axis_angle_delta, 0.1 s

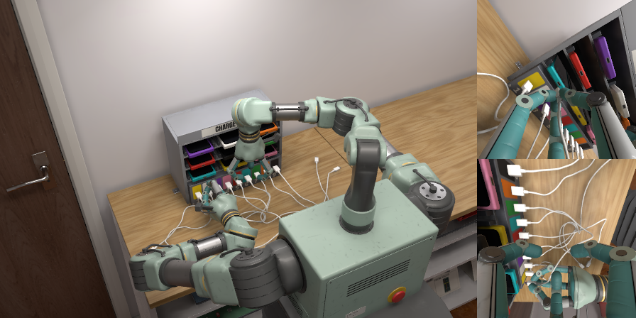R 533 -1 150, 0 0 -100, -88 48 0, 48, tips 0 -32 132, 28 16 133, -28 16 133. L 586 114 105, 100 0 -7, 7 0 100, 1, tips 0 13 145, 5 -4 144, -5 -4 145. Base. Camera -544 495 1253, 69 -30 -66, -42 -91 -3

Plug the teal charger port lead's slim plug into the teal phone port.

right position: 0.0 0.0 0.0; gripper: 4.8; thumb: 0.0 -0.1 0.0; index: 0.0 0.0 0.0; middle: -0.1 0.1 -0.1
left position: 0.0 0.0 0.0; gripper: 4.7; thumb: 0.0 -3.5 -2.6; index: -3.6 2.2 -4.2; middle: 3.7 2.3 -4.4
base: 0.0 0.0 0.0
